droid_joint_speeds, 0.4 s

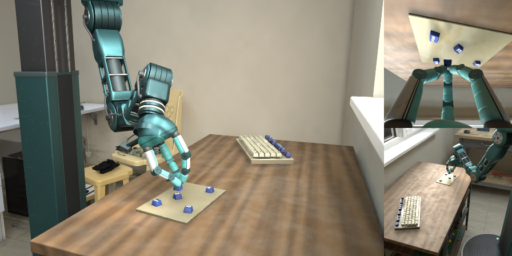R joints 53 22 103 -22 -97 -98, 384 -396 66, 48 -13 -87, 63 74 24, 1, tips 0 -11 153, 10 6 152, -3 2 150. Torso joints 590. Base. Camera 477 -1101 319, -9 98 -19, 100 9 0

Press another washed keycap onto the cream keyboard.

[-0.54, 0.05, 0.10, -0.26, -0.34, 0.29, 1.00, 0.000, 0.000, 0.000, 0.000, 0.000, 0.000, 0.000, 0.000, 0.000, 0.000, 0.000, 0.000, 0.000]
